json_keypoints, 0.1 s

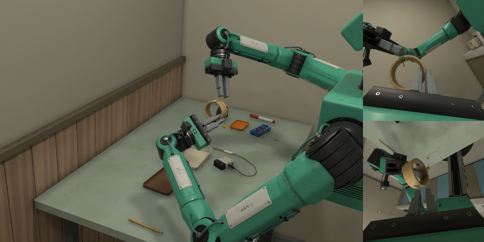R 531 -108 378, -41 50 -76, -52 -82 -26, 12. L 519 -70 299, -47 -81 35, -75 16 -64, 8. Camera -55 1201 891, 45 -80 -40, -86 -51 5
{"right": {"points": [580.6, -168.3, 469.3, 539.7, -95.1, 381.9, 523.1, -121.2, 373.7]}, "left": {"points": [576.2, 26.7, 256.3, 508.9, -67.8, 289.8, 529.8, -72.4, 307.5]}}

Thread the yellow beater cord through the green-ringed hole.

{"right": {"points": [573.1, -206.3, 446.9, 541.4, -112.2, 377.7, 519.7, -133.0, 366.7]}, "left": {"points": [576.3, 26.2, 256.5, 511.9, -68.9, 292.5, 527.2, -72.3, 305.5]}}
